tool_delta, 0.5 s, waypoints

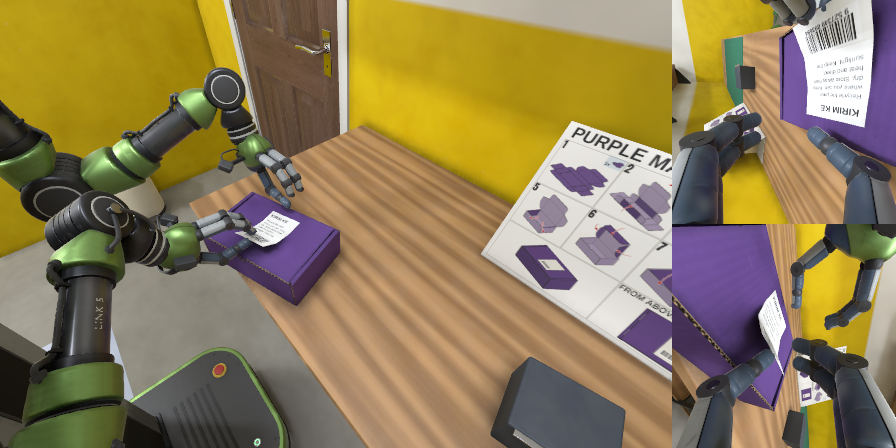R -188 435 401, 76 34 55, 29 -94 19, 18, tips 0 -19 146, 12 17 147, -12 16 147. L -110 415 495, 61 53 -59, -38 85 36, 50, tips 0 35 145, 12 -32 146, -12 -33 147. Base. Camera 1371, -2 71 70, 100 3 0

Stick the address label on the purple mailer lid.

R500500500500500500499t500501499i500500500m500500500 L525507513t500501501i500500500m500499500 B500500500
